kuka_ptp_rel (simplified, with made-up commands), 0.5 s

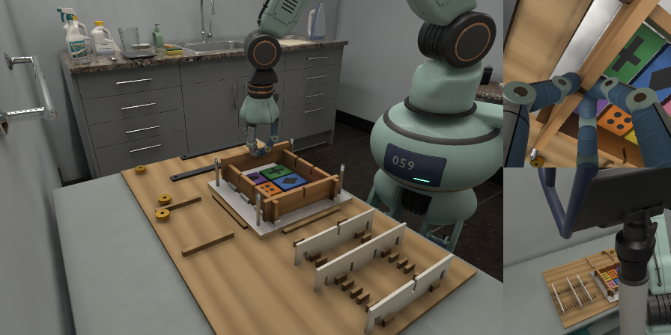R joints 38 32 114 0 28 -115, 333 -297 94, -3 -7 -100, 21 97 -7, 5, tips 0 -15 147, 4 5 145, -8 5 144. Torso joints 291. Base. Camera 900 217 446, -64 -61 -46, -69 73 -1

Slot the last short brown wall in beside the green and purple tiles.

PTP_REL {A1 -0.11, A2 1.62, A3 -0.13, A4 -0.02, A5 -1.50, A6 0.12}
GRIP(0.0)
SET_index({index_x 1.1, index_y -1.0, index_z 0.0})
